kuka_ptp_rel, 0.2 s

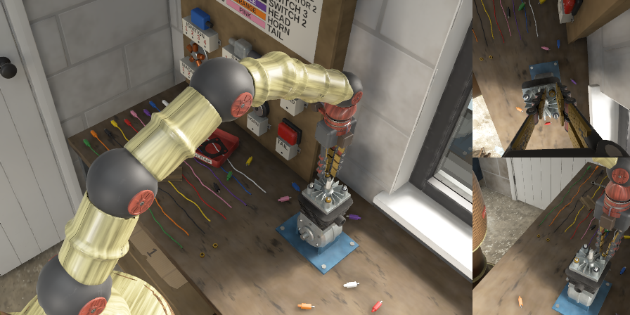R joints 30 35 23 65 0 56 98, 654 -354 256, 1 0 -100, 79 -61 0, 22. Torso joints 334. Base. Camera -320 -410 1306, 65 21 -73, 32 -95 2

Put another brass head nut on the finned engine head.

GRIP(19.6)
